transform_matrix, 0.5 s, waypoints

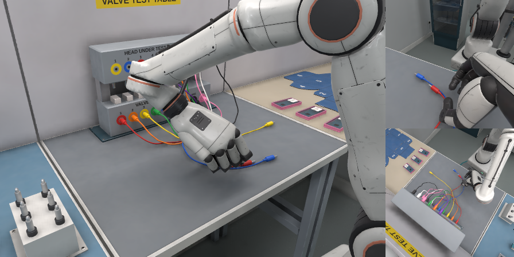R 451 36 886, 13 -49 -86, -97 -25 0, 9, tips 24 45 155, 25 89 157, 9 62 105, -14 57 94, -31 55 84. Base. Camera -83 460 1312, 77 -45 -45, -50 -87 1
matrix: 0.219 -0.967 0.128 0.451 -0.834 -0.254 -0.490 0.036 0.506 0.001 -0.862 0.886; gripper: 0.009; thumb: 0.024 0.045 0.155; index: 0.025 0.089 0.157; middle: 0.009 0.062 0.105; ring: -0.014 0.057 0.094; little: -0.031 0.055 0.084
base: 0.000 0.000 0.000

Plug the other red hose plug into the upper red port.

matrix: -0.027 -0.999 -0.020 0.442 -0.863 0.033 -0.504 -0.002 0.505 0.004 -0.863 0.871; index: 0.025 0.088 0.157; little: -0.030 0.055 0.084
